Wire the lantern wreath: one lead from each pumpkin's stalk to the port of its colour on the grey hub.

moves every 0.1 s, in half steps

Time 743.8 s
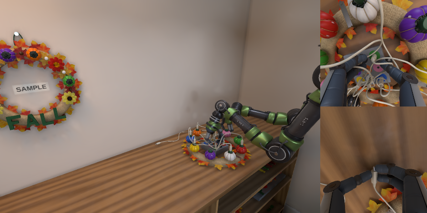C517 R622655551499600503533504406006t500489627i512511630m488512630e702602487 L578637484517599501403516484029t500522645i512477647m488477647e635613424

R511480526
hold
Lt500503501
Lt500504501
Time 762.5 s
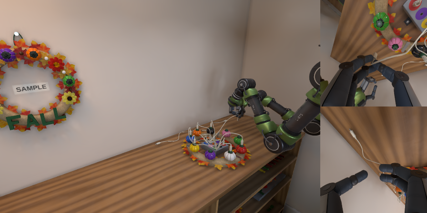C517 R643621575453585525510534406023t500479629i512519630m488519630e724611484 L622604512532592523410522538000t500505644i512491647m488502644e641610436

R502512594480488455500 L499504461489520521500
R501514596480488455500 L496510457488518519500
R499518595482486456500 L495520455486516518500
R499522595483486456500 L495532455485514511500
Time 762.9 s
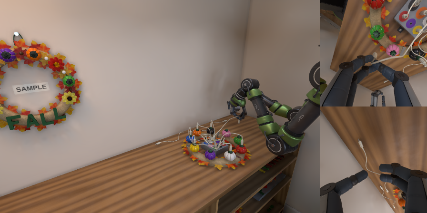C517 R643624590474596512523519405023t500479629i512519630m488519630e713600502 L622606506524596514412515546000t500505644i512491647m488502644e642612433

R498526594486486460500 L497544460481508503500
R499536586489488463500 L498552469482502497500
R499550575493490471500 L498554480483500493500
R501550555495494481500 L498546488487498495500
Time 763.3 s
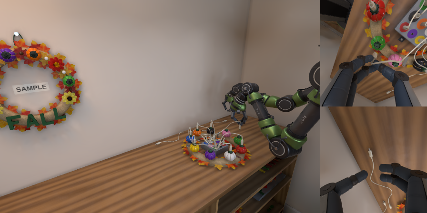C517 R643630604494600504533506406023t500479630i512519630m488519630e704585516 L621613500523597504414519547000t500505644i512491647m488502644e644613429

R502534531 L500530494
hold
R502504501503500499500 L502504496500500500500
hold
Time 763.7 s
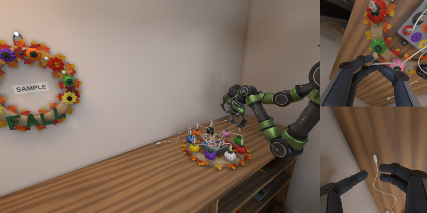C517 R643634608499600503534503406023t500479630i512519630m488519630e701579520 L621617500525597501414522546000t500505644i512491647m488502644e644614428

hold
hold
L501512498506500500500
L502524496512500503500
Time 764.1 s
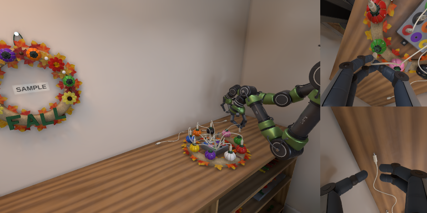C517 R643634608499600504534504406023t500479630i512519630m488519630e701579520 L621617500525597502414521546000t500505644i512491647m488502644e644614427

L502528494512500503500
L502526496
L501524498
L503522499
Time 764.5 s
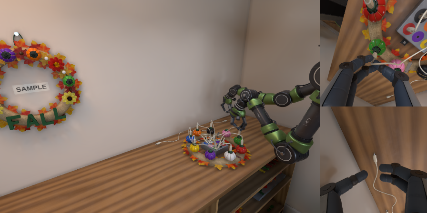C517 R643634608499600504534504406023t500479630i512519630m488519630e701580520 L621622499524597506414518547000t500505644i512491647m488502644e646615422

L503516499
hold
L501504498i500523488
hold
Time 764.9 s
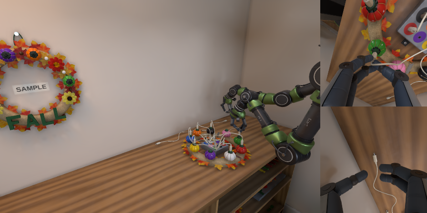C517 R643634608499600504534504406023t500479630i512519630m488519630e701579520 L621623500524597507414518547000t500505643i512491647m488502644e646616420

hold
hold
L501510498
L501516498503500499500
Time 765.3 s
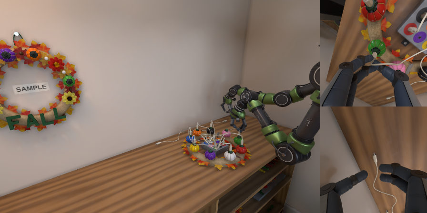C517 R643634608499600504534504406023t500479630i512519630m488519630e701579520 L621624499524597507414518547000t500505643i512491647m488502644e646616420

L501526498
L501530498
L501526498
hold
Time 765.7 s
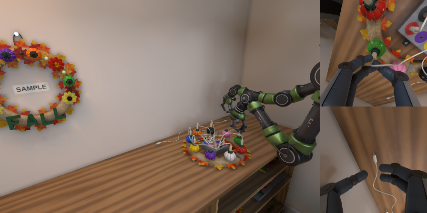C517 R643634608499600504534504406023t500479630i512519630m488519630e701579520 L621625500524597508414518547000t500504643i512490647m488501644e647616419

L501512498t500479487
L501504498
L502498496
L502494496
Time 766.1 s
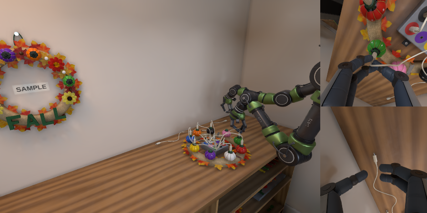C517 R643634608499600504534504406023t500479630i512519630m488519630e701579520 L621625500524597507414518547000t500504643i512490647m488501644e646616419

L502492496
hold
hold
L501496498
hold
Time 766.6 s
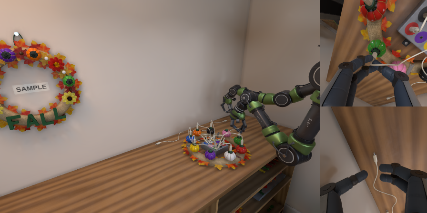C517 R643634608499600504534504406023t500479630i512519630m488519630e701580520 L621625499524597507414518547000t500505643i512491647m488501644e647616419

hold
R501494498 Lt500482489i500520490m500511493
R501488498 Lt500496496i500507495m500497498
R503484499 Lt500513501i500492499m500481502
R503482497 L499492497t500519502i500486500m500477503
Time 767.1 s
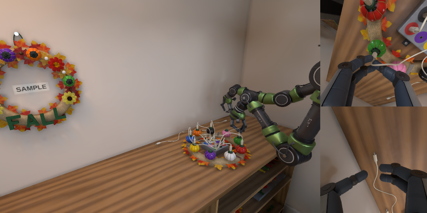C517 R643633608499600504534504406023t500479630i512519630m488519630e701579520 L621625500524597507414518547000t500507642i512490646m488497643e647616419

R503484497 L496468498t500521503i500485501
R503486497 L490442498t500511502i500491501
R503494497 L478418500499500502500i500497500
R503504497498500499500 L463402500501498503500t500499500
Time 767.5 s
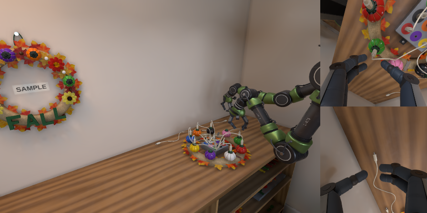C517 R643631608499600504534504406023t500479630i512519630m488519630e702580520 L620618499524597508414518547031t500525646i512477647m488478647e645615423

R503510497 L444398499505494509500t500499500
R503512497 L425400497512490514500
R501512498 L413406496517486522500
R502512496 L404414497522484526500
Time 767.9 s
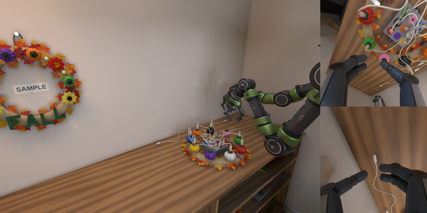C517 R643633608499600503534503406023t500479630i512519630m488519630e702579520 L609603500518598513411510544030t500524646i512477647m488478647e639611433

L399426497524482532500
R502504496 L401438498526480532500
L404448497527478533500
L410456497527478533500
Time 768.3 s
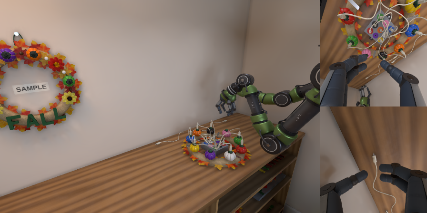C517 R643634608499600503534503406023t500479630i512519630m488519630e702580520 L593592500499596527407490535030t500524646i512477647m488478647e634610434

L415464497526478532500
L425472497524480532500
L447480497517486522500
hold
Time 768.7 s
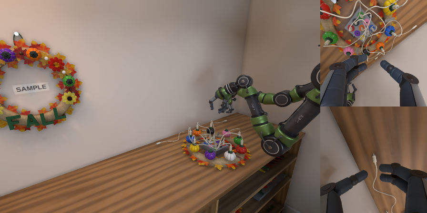C517 R643634608499600503534503406023t500479630i512519630m488519630e702580520 L580587500481591538407471522030t500524646i512477647m488477647e634611431

hold
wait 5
L503500499
hold
hold
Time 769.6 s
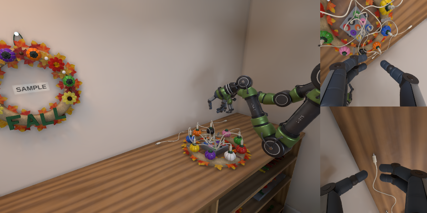C517 R643634608499600503534503406023t500479630i512519630m488519630e702580520 L579587500478590539407469520030t500524646i512477647m488477647e635611431

R503504499 L503504499
R503516499e498514504 L503516499e499518502
R503534499e498532504 L503534499e499536502
R501550498e499548502 L501552498e500552500
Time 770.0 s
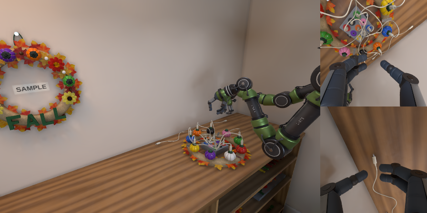C517 R643638608499600503534503406023t500479630i512519630m488519630e702581520 L579590500478590539407469520030t500524646i512477647m488477647e635613430

R501558498e499554502 L500558500e501558498
R501556498e499554502 L500556500e499558502
R501542498e499546502 L501542498e498548506
hold
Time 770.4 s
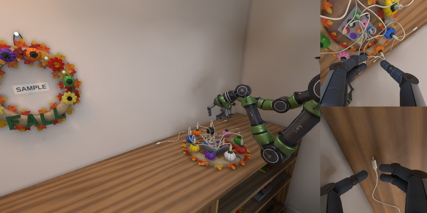C517 R643646608499600503534503406023t500479630i512519630m488519630e702590520 L579599500478590539407469520030t500524646i512477647m488477647e635622430

hold
hold
hold
R507518499
R511534500499500502500
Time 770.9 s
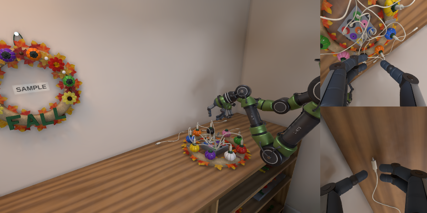C517 R643647608499600503534503406023t500479630i512519630m488519630e702592520 L579599500478589539407469520030t500524646i512477647m488477647e635624431

R513548501
R510550502
R506546500
R503538497
